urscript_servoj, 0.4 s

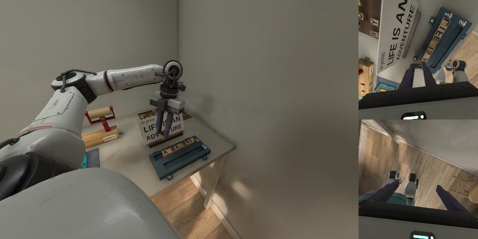R joints 135 51 -94 129 -49 96 -101, 273 -182 226, 0 0 -100, 0 -100 0, 128. L joints 111 72 -101 105 -76 110 -128, 359 395 119, -23 4 -97, 30 -95 -11, 27. Torso joints 248. Base. Head 45 34. Camera 132 63 456, 58 59 -56, 71 -70 0
servoj([2.3518, 0.8927, -1.6483, 2.2462, -0.8536, 1.6790, -1.7668]) # right
rq_move(0) # right
servoj([1.9364, 1.2572, -1.7582, 1.8307, -1.3199, 1.9141, -2.2283]) # left
rq_move(202) # left
set_torso([0.248])
set_base([0.000, 0.000, 0.0000])
set_head([0.7910, 0.5896])

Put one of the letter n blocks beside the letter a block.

servoj([1.8458, 1.3101, -1.7667, 2.1139, -1.4416, 1.8361, -2.5012]) # left
rq_move(255) # left
set_head([0.7886, 0.5894])
